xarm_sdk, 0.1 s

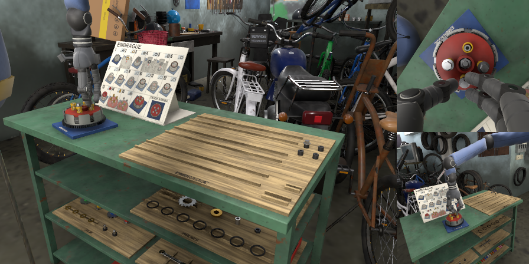R 749 121 109, 1 0 -100, 97 26 1, 10, tips 0 -19 177, 15 12 176, -15 15 177. Base. Camera -170 -511 403, 90 24 -37, 25 -97 0
arm.set_servo_cartesian([749.5, 120.7, 108.5, 179.7, 0.0, 104.9])
arm.set_gripper_position(58)
arm.move_thumb(0.0, -19.2, 176.5)
arm.move_index(15.2, 12.3, 176.1)
arm.move_middle(-15.2, 15.1, 176.8)
base.move(0.0, 0.0, 0.0)

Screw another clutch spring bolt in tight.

arm.set_servo_cartesian([749.7, 119.2, 107.3, 179.7, -0.1, 114.4])
arm.set_gripper_position(111)
arm.move_thumb(0.0, -20.4, 176.6)
arm.move_index(15.2, 24.3, 178.1)
arm.move_middle(-15.2, 20.1, 177.8)
